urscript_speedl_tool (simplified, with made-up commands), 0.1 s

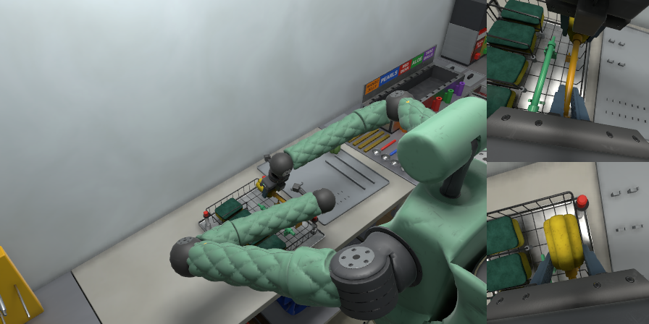R 31 1260 1253, -21 94 27, 78 -1 62, 51. L 122 1255 1138, -40 77 50, 78 0 62, 13. Base. Camera 2171, -4 66 75, 100 6 0

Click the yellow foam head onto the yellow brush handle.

right: speedl(in_tool([0.033, 0.001, 0.021, 0.00, 0.03, 0.03]), a=5)
right: rq_move(107)
left: speedl(in_tool([0.000, 0.000, 0.000, 0.00, 0.00, 0.00]), a=5)
left: rq_move(255)
set_base([0.000, 0.000, 0.00])
